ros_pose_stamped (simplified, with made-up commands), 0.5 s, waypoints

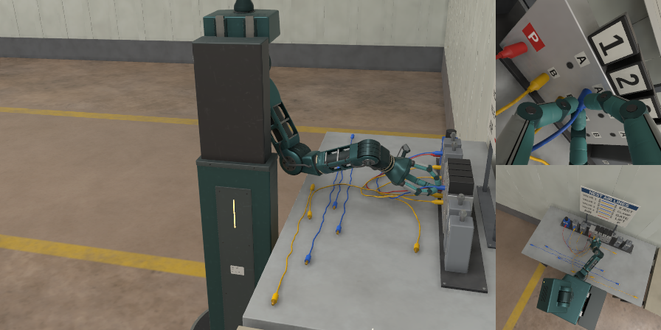R 4 -591 100, 0 -91 -41, -87 -20 45, 6, tips 0 -9 152, 14 8 152, -7 4 151. Base. Camera -1620 -495 874, 87 27 -40, 28 -96 -4
pose: {position: {x: 0.0036, y: -0.5913, z: 0.0996}, orientation: {x: 0.726, y: -0.421, z: 0.273, w: 0.470}}
gripper: {position: 0.0061}
thumb: {thumb_x: 0.0000, thumb_y: -0.0090, thumb_z: 0.1515}
index: {index_x: 0.0144, index_y: 0.0083, index_z: 0.1516}
middle: {middle_x: -0.0072, middle_y: 0.0042, middle_z: 0.1514}
base: {forward: 0.0000, left: 0.0000, turn_left: 0.000}

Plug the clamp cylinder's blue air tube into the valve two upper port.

pose: {position: {x: 0.0040, y: -0.5898, z: 0.0994}, orientation: {x: 0.726, y: -0.421, z: 0.272, w: 0.471}}
gripper: {position: 0.0122}
thumb: {thumb_x: 0.0000, thumb_y: 0.0108, thumb_z: 0.1397}
index: {index_x: -0.0116, index_y: -0.0067, index_z: 0.1348}
middle: {middle_x: 0.0167, middle_y: -0.0098, middle_z: 0.1327}
